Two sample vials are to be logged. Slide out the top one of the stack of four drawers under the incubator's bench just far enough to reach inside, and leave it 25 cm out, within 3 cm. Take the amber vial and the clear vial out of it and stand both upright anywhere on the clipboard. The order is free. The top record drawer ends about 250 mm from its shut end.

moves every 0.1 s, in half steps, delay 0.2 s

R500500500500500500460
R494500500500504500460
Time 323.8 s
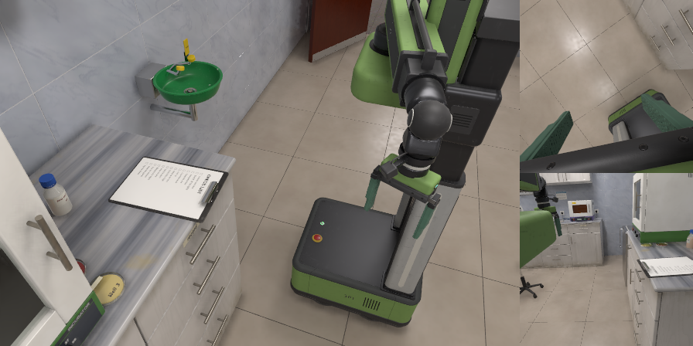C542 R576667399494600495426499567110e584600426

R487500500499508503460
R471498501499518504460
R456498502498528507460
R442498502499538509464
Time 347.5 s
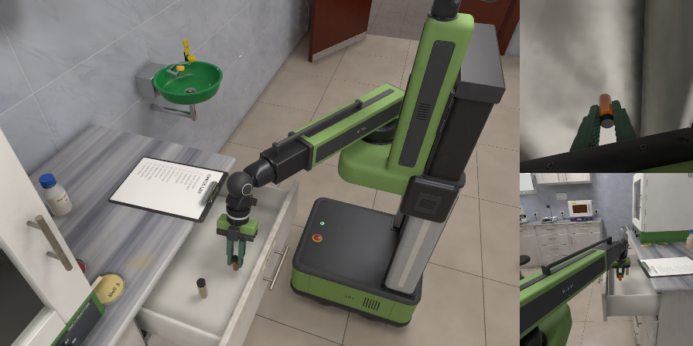C542 R481743423491594468596500473021e506681460

R500430500e502444506
R500434500e501444502
R500434500e500444500
R500432500e501444502
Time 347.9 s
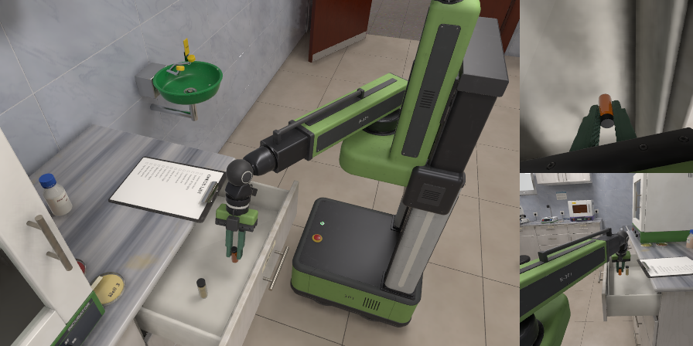C542 R481733423491594467596500473021e506671461

R500432500e501444502
R500434500e501444502
R500432500e501444502
R500432500e501444502
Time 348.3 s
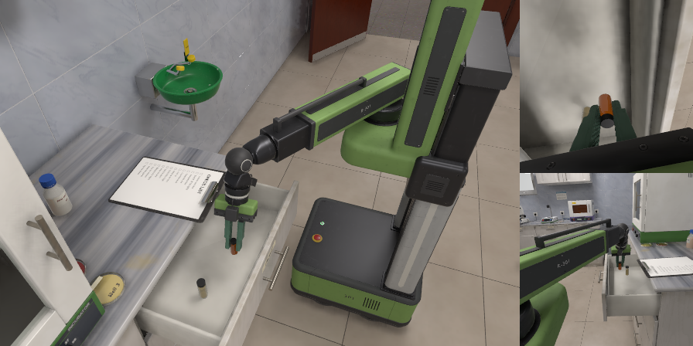C542 R481723423491594466596500473021e506661461

R500432500e501444502
R500434500e500444500
R500434500e500444500
R500434500e500444500
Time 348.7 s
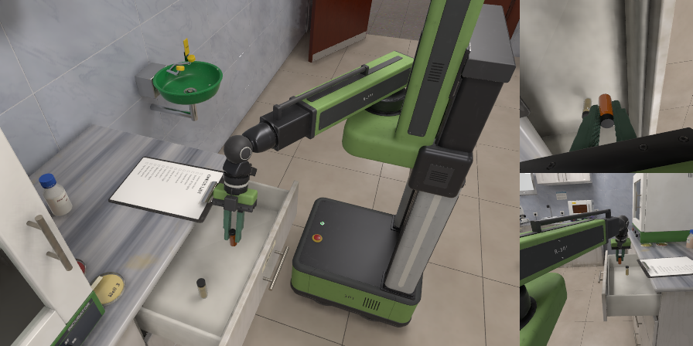C542 R481713423491594466596500473021e506651462

R498438501e499444498
R498446501e497444492
R500460500e498458494
R500478500
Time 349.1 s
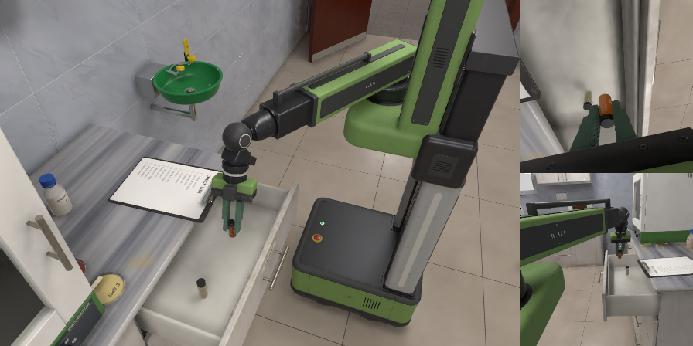C542 R481703423491594467596500473021e506641461

hold
hold
R487500511500506500500
R471500522500512500500
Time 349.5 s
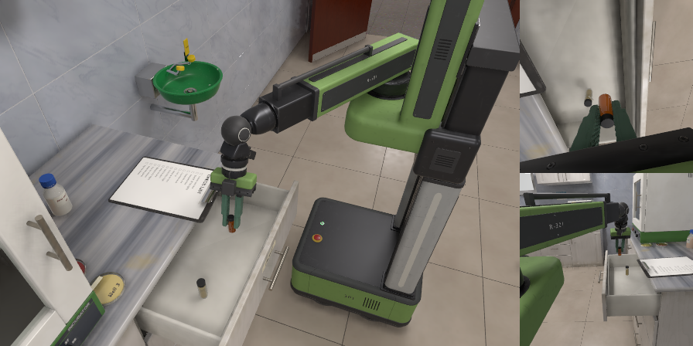C542 R481699423491594468596500473021e506636460

R443500544500524500500
R419500561500536500500
R401500575500544500500
R394500579500546500500
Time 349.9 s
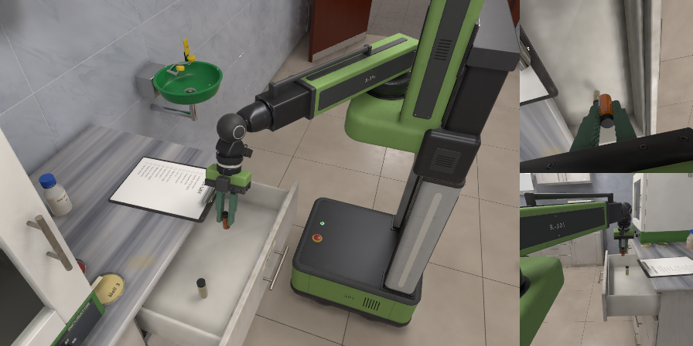C542 R475699428489594469594500465021e503636463

R393500584501548502500
R391500584501548502500
R391500584501548502500
R391500584501548502500
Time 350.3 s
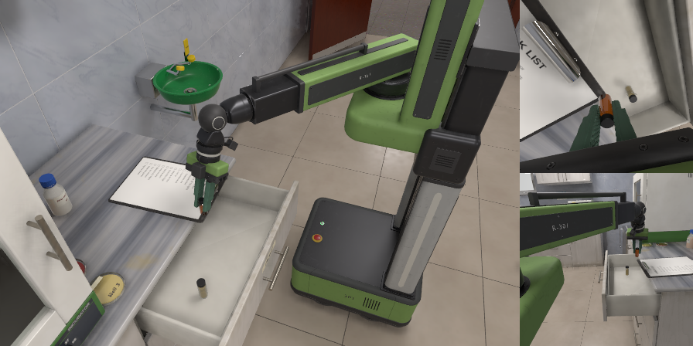C542 R457699442481594473581499441021e492636471

R394500581501546502500
R400500579501544502500
R420500564503536501500
R444500546500526500500
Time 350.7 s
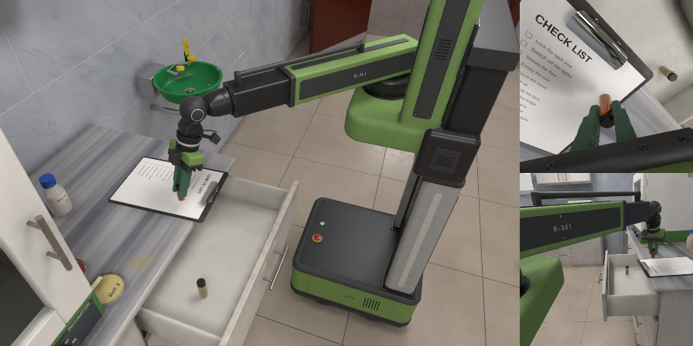C542 R438699456474594479561499421021e480636480

R470498523500514500500
R487498511
hold
hold
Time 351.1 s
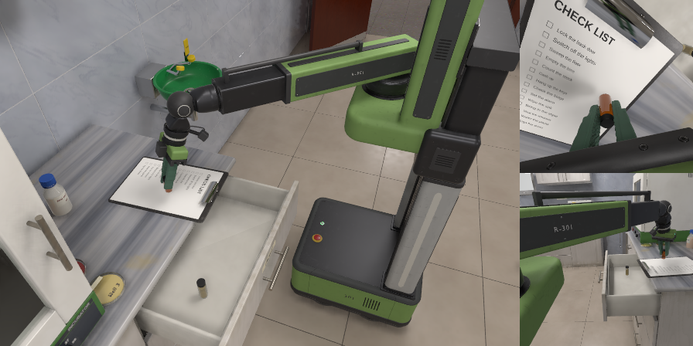C542 R429699463472594483549499413021e471636484

hold
R500506500
R500518500e501518497
R500532500e501534497
R500540500e501542497
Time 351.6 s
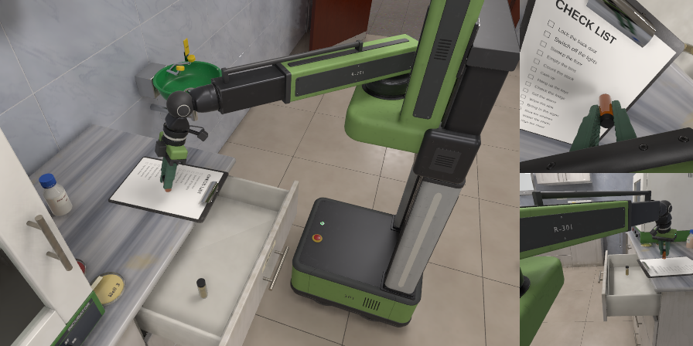C542 R429699464471594484549500413021e471636484

R500538500e501538497
hold
hold
R500502500502500499504
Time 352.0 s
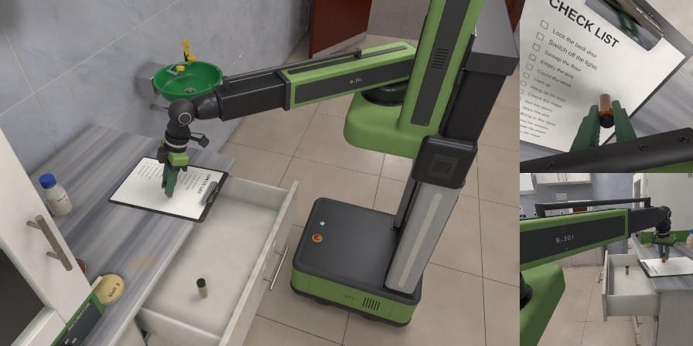C542 R429705464471594484549500413021e471641484

hold
hold
hold
hold
